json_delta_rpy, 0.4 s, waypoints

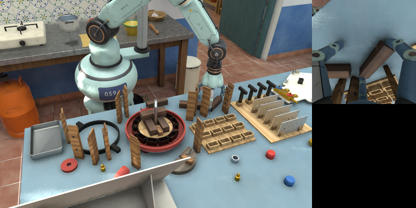R 338 395 20, 0 1 -100, 87 50 1, 104, tips 0 -57 147, 55 26 146, -56 27 146. Base. Camera 1129 -180 687, -75 29 -59, 36 93 1

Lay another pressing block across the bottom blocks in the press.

{"arm": {"position": {"x": 0.1, "y": 0.0, "z": 23.1}, "grip": 0.62, "thumb": {"thumb_x": 0.0, "thumb_y": 0.9, "thumb_z": -0.1}, "index": {"index_x": -16.1, "index_y": -3.9, "index_z": 0.2}, "middle": {"middle_x": 15.5, "middle_y": -3.6, "middle_z": 0.4}}, "base": {"forward": 0.1, "left": 0.0, "turn_left": 0.0}}
